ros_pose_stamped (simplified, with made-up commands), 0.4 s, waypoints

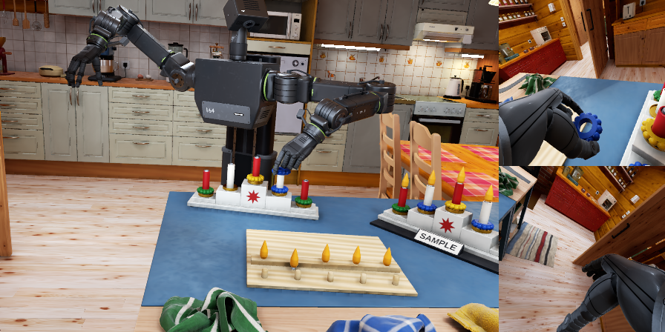R 493 -282 337, 0 0 -100, 100 0 0, 81, tips 13 -10 103, 18 89 104, 3 90 105, -11 90 102, -24 88 86. L 421 337 159, -9 -39 -92, -98 20 1, 31, tips 13 -9 104, 13 -69 105, 5 -37 53, -9 -35 47, -18 -35 43. Base. Camera 1519 724 480, -88 -39 -26, -42 91 7
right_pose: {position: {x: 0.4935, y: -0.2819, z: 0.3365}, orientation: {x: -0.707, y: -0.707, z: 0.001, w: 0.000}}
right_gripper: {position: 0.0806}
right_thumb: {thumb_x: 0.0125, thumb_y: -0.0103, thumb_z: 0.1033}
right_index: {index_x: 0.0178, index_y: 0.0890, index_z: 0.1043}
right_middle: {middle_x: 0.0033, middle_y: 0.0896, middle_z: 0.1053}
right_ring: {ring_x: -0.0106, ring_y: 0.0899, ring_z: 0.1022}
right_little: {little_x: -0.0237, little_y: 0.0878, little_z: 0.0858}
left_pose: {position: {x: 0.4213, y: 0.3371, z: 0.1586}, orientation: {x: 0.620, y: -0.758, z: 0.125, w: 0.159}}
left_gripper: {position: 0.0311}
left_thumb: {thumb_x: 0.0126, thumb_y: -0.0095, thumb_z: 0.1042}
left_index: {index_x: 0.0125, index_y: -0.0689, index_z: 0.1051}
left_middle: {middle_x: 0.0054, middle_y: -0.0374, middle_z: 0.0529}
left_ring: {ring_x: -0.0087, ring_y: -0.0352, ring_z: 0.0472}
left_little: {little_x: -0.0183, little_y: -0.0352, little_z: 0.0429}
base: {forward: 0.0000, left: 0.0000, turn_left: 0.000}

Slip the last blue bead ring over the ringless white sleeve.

right_pose: {position: {x: 0.4934, y: -0.2820, z: 0.3365}, orientation: {x: -0.707, y: -0.707, z: 0.000, w: 0.000}}
left_pose: {position: {x: 0.4096, y: 0.2760, z: 0.1793}, orientation: {x: 0.318, y: -0.925, z: 0.069, w: 0.196}}
left_gripper: {position: 0.0160}
left_thumb: {thumb_x: 0.0130, thumb_y: -0.0185, thumb_z: 0.1034}
left_index: {index_x: 0.0132, index_y: -0.0595, index_z: 0.1045}
left_ring: {ring_x: -0.0079, ring_y: -0.0344, ring_z: 0.0478}
left_little: {little_x: -0.0180, little_y: -0.0353, little_z: 0.0430}
base: {forward: -0.0001, left: 0.0003, turn_left: -0.001}
